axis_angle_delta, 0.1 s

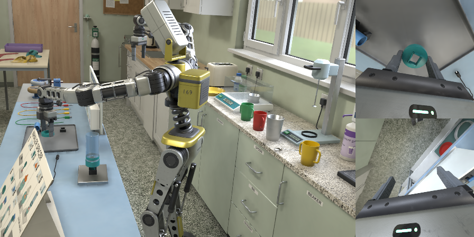R 366 -239 1249, 0 0 -100, 0 100 0, 110. L 579 310 917, 0 1 -100, -94 35 1, 60. Base. Camera -628 1704 1595, 33 -89 -31, -93 -37 6

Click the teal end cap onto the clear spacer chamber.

right position: -0.2 0.0 0.1; rotation: 0.00 -1.00 0.06 0.2
left position: -0.1 0.0 0.1; rotation: 0.02 -1.00 0.06 0.3; gripper: 4.9
base: -2.7 0.0 0.0
